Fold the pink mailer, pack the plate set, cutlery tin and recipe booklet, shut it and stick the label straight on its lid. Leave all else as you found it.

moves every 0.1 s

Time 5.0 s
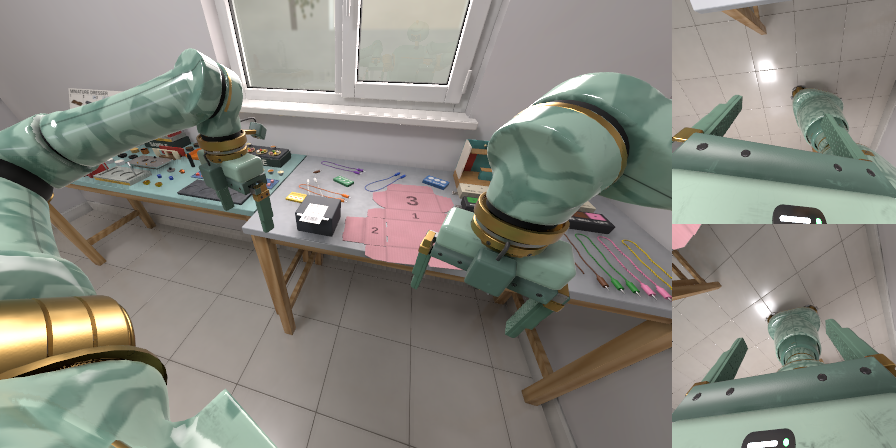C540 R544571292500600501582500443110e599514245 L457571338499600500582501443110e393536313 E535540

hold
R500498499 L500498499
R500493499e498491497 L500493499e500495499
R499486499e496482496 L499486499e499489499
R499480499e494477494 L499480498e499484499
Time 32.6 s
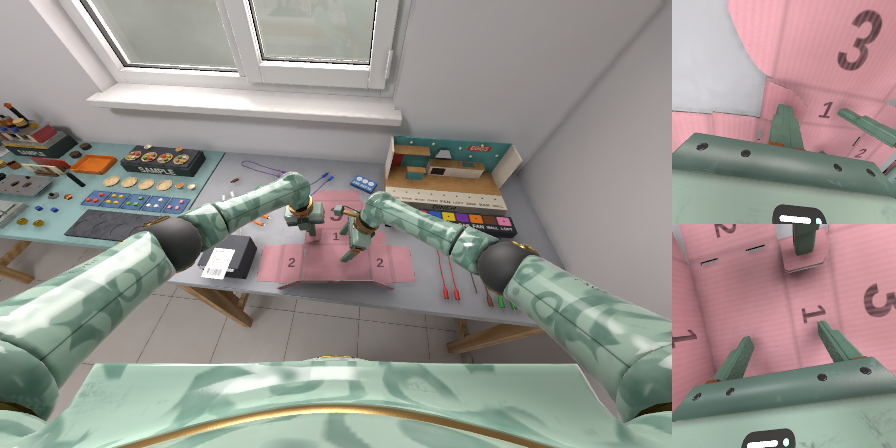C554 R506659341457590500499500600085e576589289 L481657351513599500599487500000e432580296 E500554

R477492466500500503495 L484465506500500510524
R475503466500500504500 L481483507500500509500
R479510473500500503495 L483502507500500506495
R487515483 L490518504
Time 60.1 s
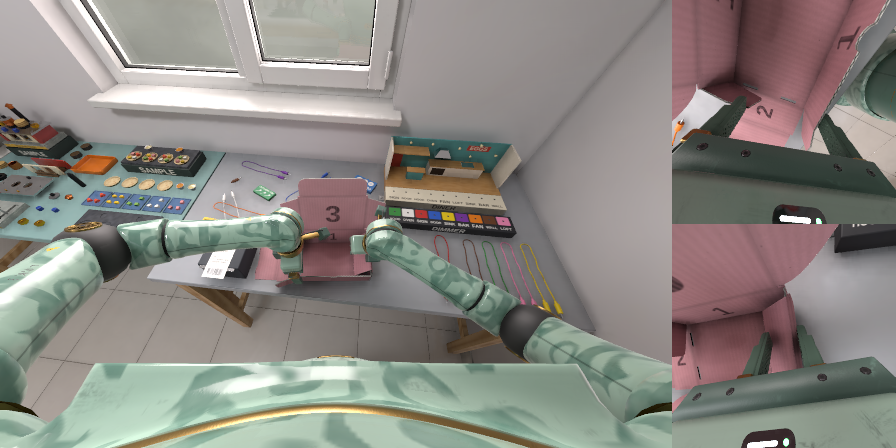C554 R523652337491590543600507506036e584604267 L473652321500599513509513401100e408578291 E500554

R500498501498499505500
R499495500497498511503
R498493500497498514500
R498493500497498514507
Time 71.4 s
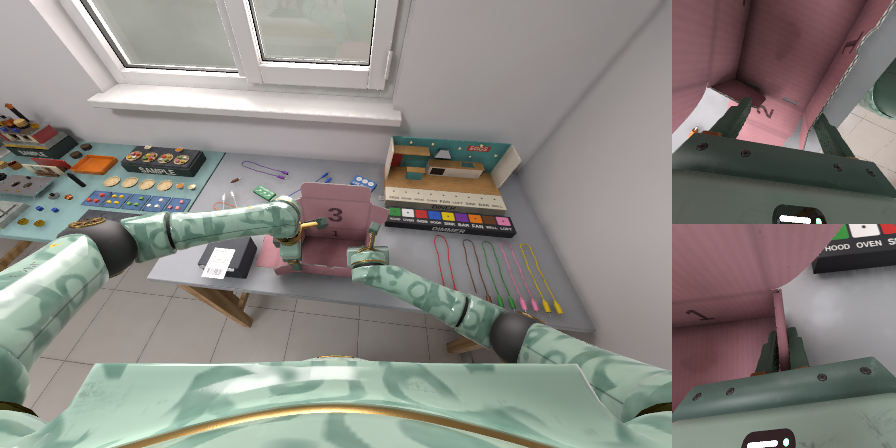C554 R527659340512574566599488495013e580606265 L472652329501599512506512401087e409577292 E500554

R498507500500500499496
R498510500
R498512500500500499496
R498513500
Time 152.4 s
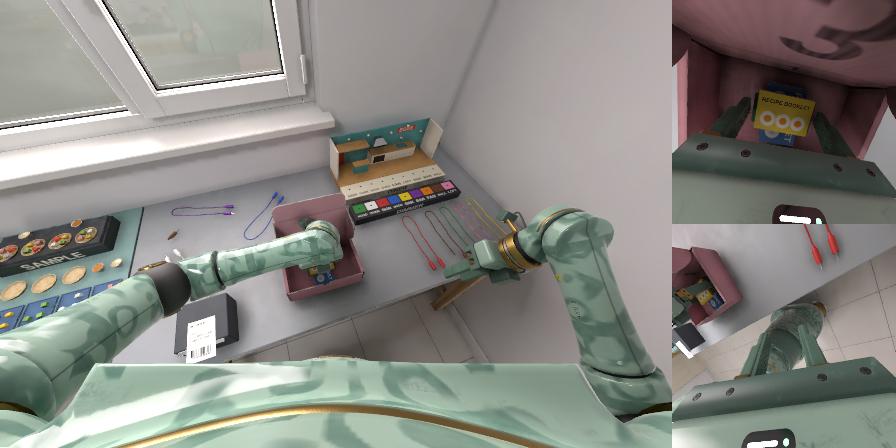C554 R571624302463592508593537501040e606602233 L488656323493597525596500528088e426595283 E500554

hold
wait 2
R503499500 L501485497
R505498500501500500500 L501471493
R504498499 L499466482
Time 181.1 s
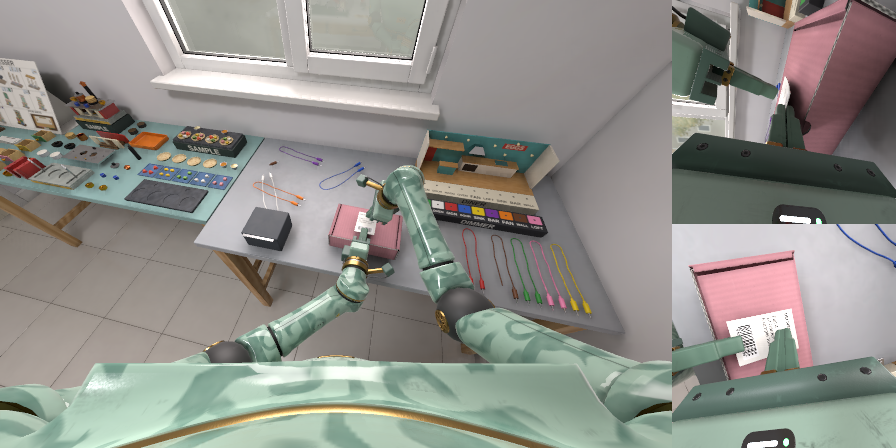C554 R528644361476592530524476594000e558603274 L523646346525520595495598480000e455612253 E500554

R494517501
R499511500
hold
hold
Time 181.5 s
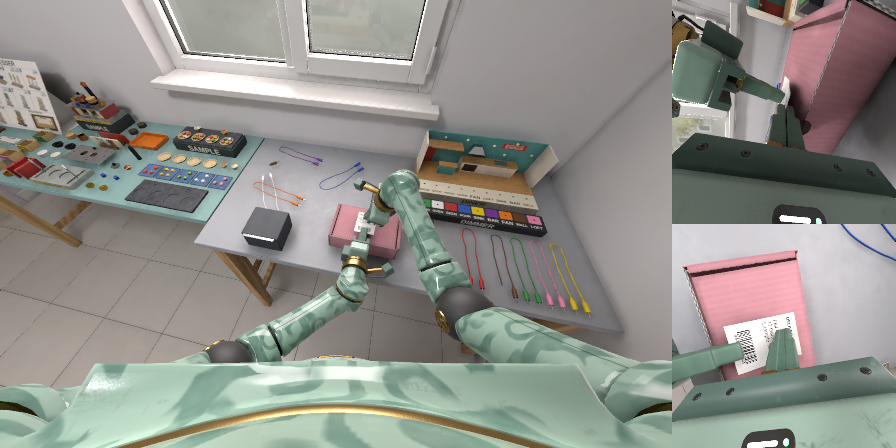C554 R527647361476592531525475594000e558603275 L523646346525520595494598480000e455611254 E500554

L500498499500500499514
L499496497
L495497486
R500504500 L487496477
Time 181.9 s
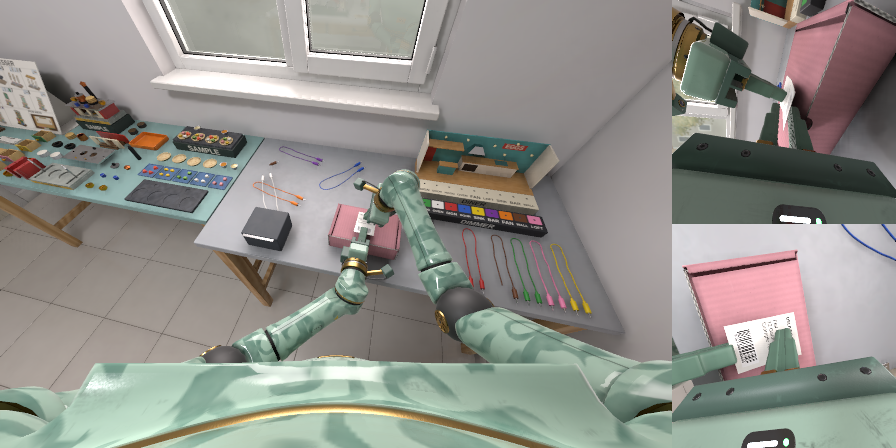C554 R527647361476592530525476594000e557603275 L522645344525520595495598481014e453612252 E500554

R500498499 L471492481
R499491497 L458487495
R496491487 L450484504
R493496477 L447483506e451498497
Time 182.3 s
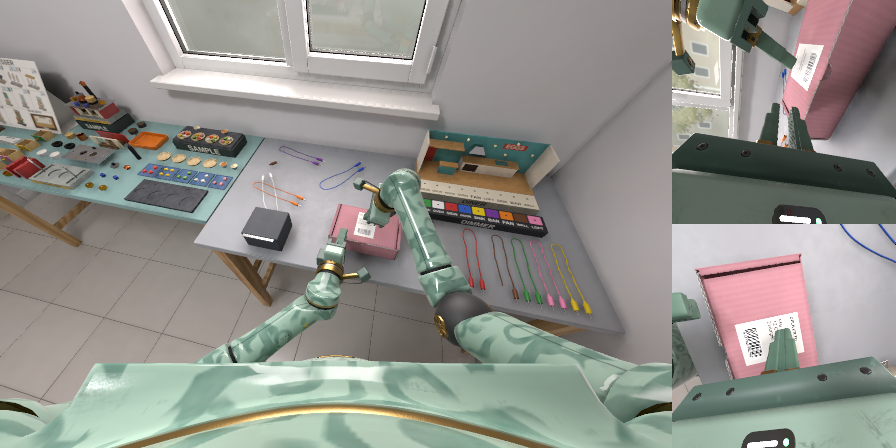C554 R527644359476592530525476594000e557604272 L507640340525521595495598480014e438615244 E500554

R495506481 L446483506
R498511492 L449483507
R500503499 L468489505
R500491498 L488496502
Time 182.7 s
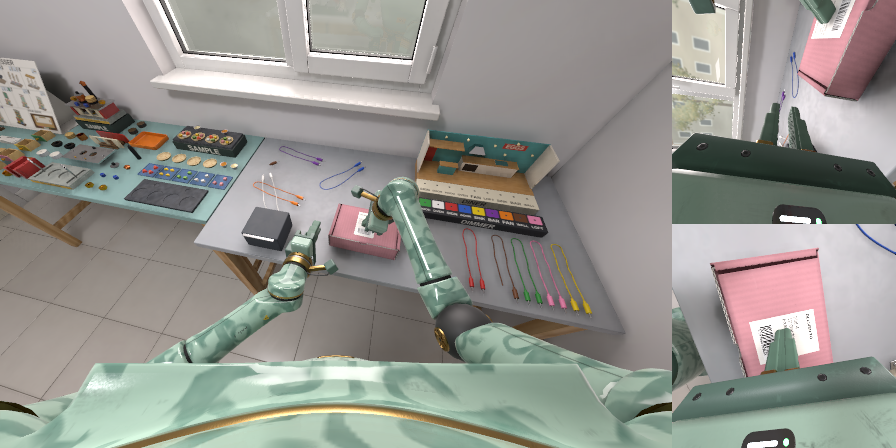C554 R525646354476592530525476594000e557607268 L488634342525521595495598480014e421612243 E500554

R497490487
R494497476
R494507480
R498513492e499503491
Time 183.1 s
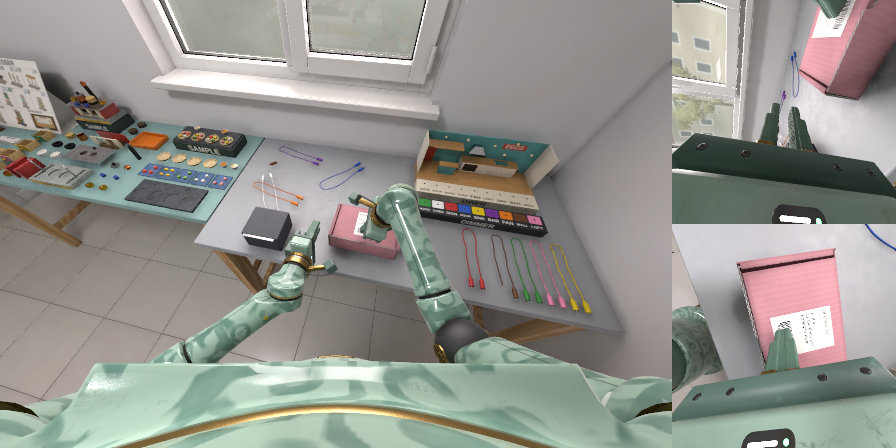C554 R523646347476592531525475594000e556609263 L487634343525520595495598480014e421612243 E500554

R501511500
R501502500
R502491500
R506480499500500500513
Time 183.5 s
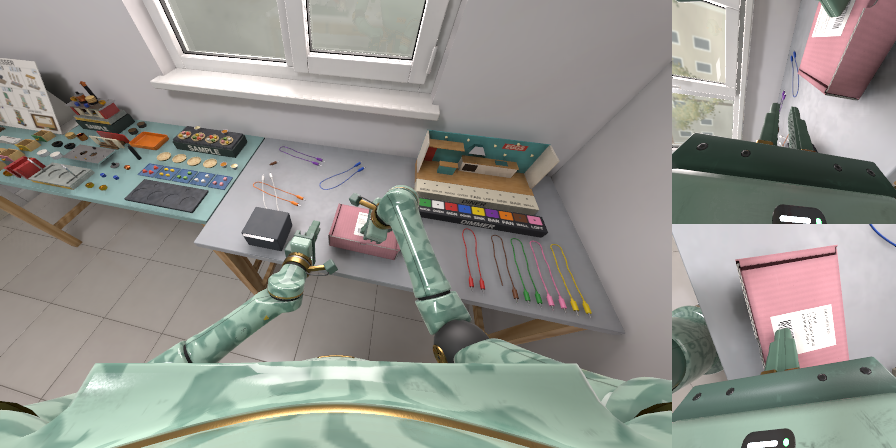C554 R524646347476592530525476594000e556610262 L487634342525521595495598480014e421612243 E500554

R516474494
R527477489500500500529
R537480486
R542482485500500500515
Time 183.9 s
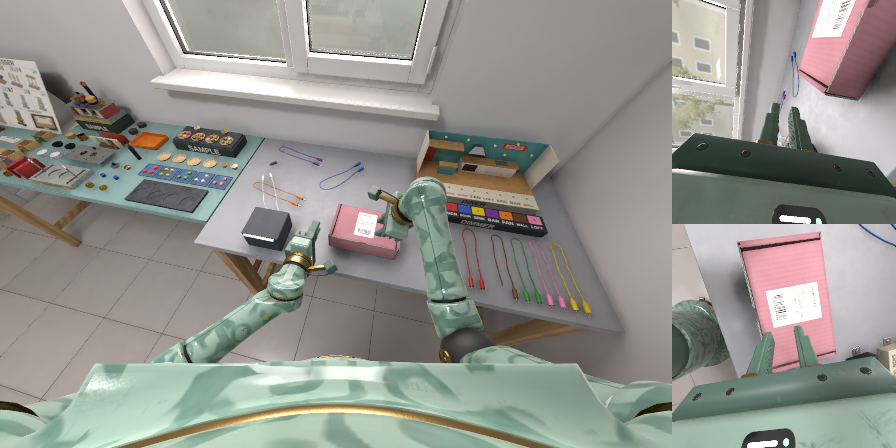C554 R536635342476592531525475594042e558611259 L487634342525520595495598480014e421612243 E500554

R544483485e512504490
R544483484500500500516
R544483484
R541484485
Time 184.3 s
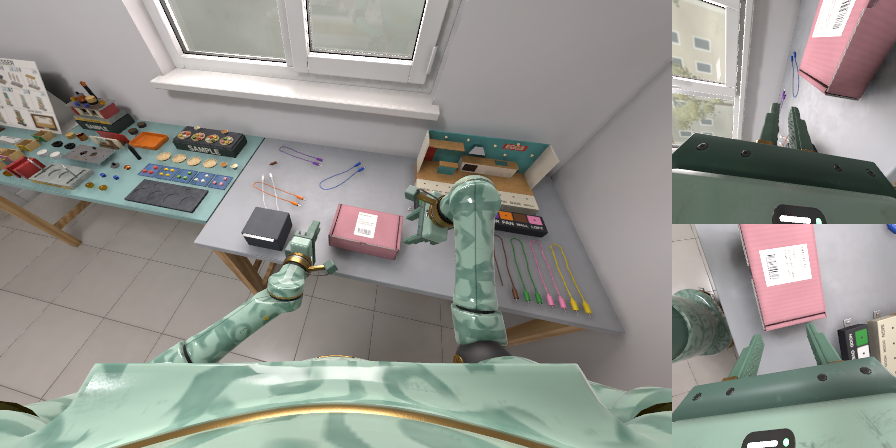C554 R552629337476592531525475594060e564612255 L487634342525520595495598480014e421612243 E500554

R527489491
hold
R501500499
hold
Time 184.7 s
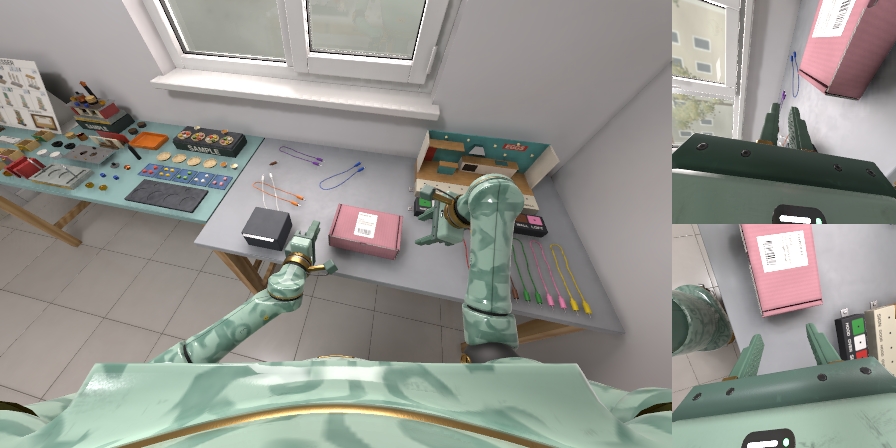C554 R559626334476592531525475594060e567612255 L487634342525521595495598480014e421612243 E500554

hold
hold
hold
hold
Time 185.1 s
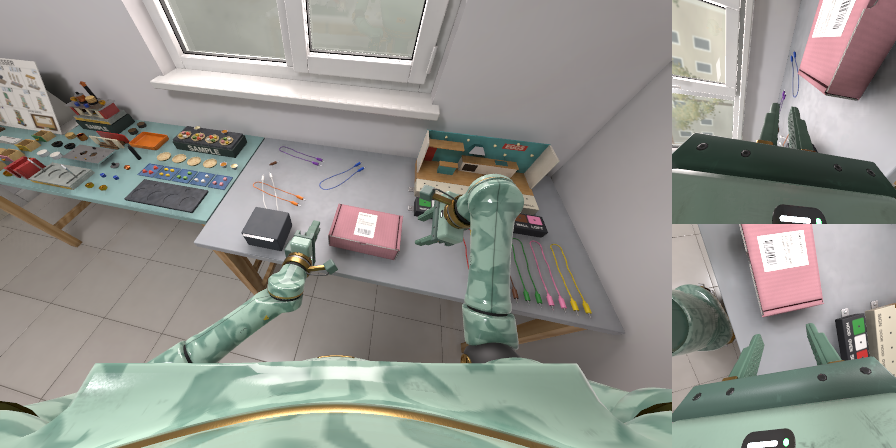C554 R559627334476592531525475594060e567612255 L487634342525521595495598480014e421612243 E500554

hold
hold
hold
hold
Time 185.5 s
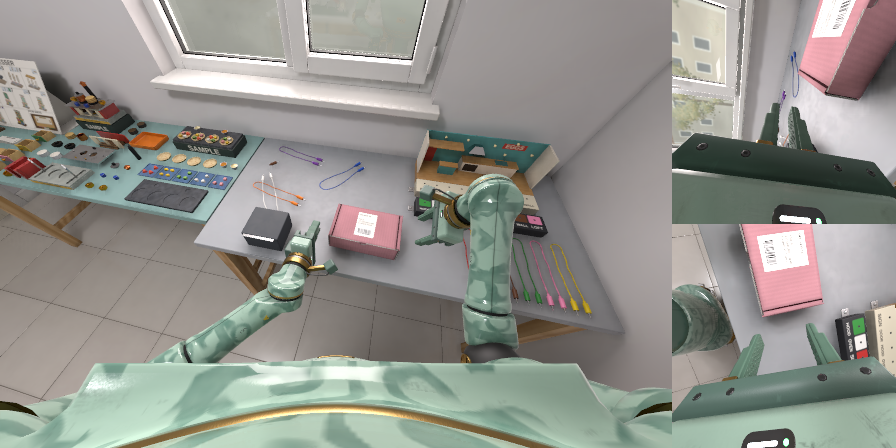C554 R559627334476592531525475594060e567612255 L487634342525521595495598480014e421612243 E500554

done
